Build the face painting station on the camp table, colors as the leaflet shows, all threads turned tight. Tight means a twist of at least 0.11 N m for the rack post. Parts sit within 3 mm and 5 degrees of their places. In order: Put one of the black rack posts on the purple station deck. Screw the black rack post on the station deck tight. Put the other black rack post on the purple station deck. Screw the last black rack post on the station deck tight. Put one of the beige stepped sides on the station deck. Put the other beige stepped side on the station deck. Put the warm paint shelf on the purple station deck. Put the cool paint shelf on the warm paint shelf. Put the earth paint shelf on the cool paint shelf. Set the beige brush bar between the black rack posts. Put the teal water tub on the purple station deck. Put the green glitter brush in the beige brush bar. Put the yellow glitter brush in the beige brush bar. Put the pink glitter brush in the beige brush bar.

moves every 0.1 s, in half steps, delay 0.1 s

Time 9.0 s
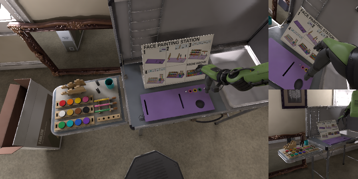C566 R583663336500600500470500595096t515488623i521606624m504606625r487607622e618551290

hold
R506494506504500500500
R517486513511502498500
R534472522520504498500
R552460529529506494500
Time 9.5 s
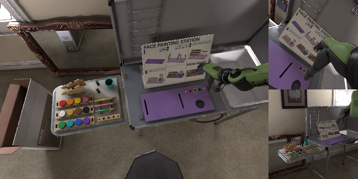C566 R585661338501600505471495595096t515488623i521606624m504606625r487607622e621552288

R566452533535508493500
R572452531534512491500
R574456526533514489500
R572460520531518486500
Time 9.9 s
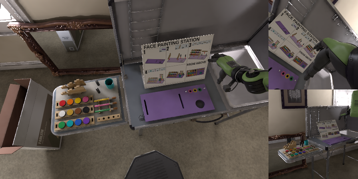C566 R599652346507596528476474594096t515488623i521606624m504606625r487607622e637557276

R571468509529522485500
R570476500525524483500
R562486491520526483500
R550496486514526485500
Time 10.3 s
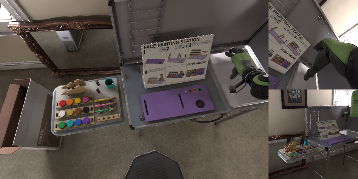C566 R614646348523587543487459590096t515488623i521606624m504606625r487607622e650573261

R531510482506526487500
R514520480500524488500
R490528480493520492500
R470530481488516496500
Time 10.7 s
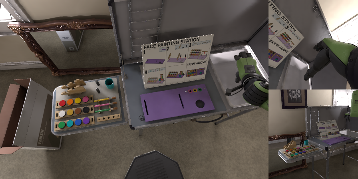C566 R621648344537583541499456590096t515488623i521606624m504606625r487607622e653603247

R447530481483510499500
R429530482477502500500
R412524485476496503500
R399518486475490505500
